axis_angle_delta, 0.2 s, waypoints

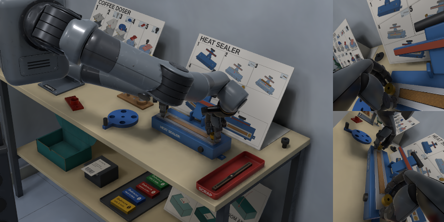R 594 -116 73, 0 -2 -100, 20 98 -1, 36, tips 17 20 123, 26 73 125, 6 73 124, -13 40 67. L 507 99 75, 1 -2 -100, -48 -88 1, 36, tips 17 -21 123, 26 -73 125, 6 -73 125, -13 -40 67. Base. Camera -170 -1378 1001, 37 79 -50, 91 -41 2

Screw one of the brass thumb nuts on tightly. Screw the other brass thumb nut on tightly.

right position: 0.0 0.0 0.1; rotation: 0.02 0.02 1.00 21.0; gripper: 3.6; thumb: 0.0 0.0 0.0; index: 0.0 0.0 0.0; ring: 0.0 0.1 -0.1
left position: 0.1 0.0 0.0; rotation: 0.01 0.03 1.00 20.4; gripper: 3.6; thumb: 0.0 0.0 0.0; index: 0.0 0.0 0.0; middle: 0.0 0.0 0.0; ring: 0.0 0.0 0.0
base: 0.0 0.0 0.0
